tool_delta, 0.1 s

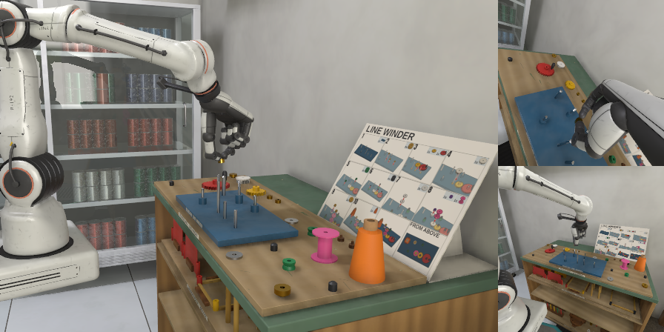R -65 222 1159, 2 100 1, 59 -2 81, 2, tips 25 49 155, 26 80 157, 9 64 89, -14 61 79, -31 59 72. Base. Camera 389, 0 20 98, 100 -2 0

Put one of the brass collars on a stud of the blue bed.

R489470507503502496498t501505498i501495497m500500501r500500500l501500500 B500500500
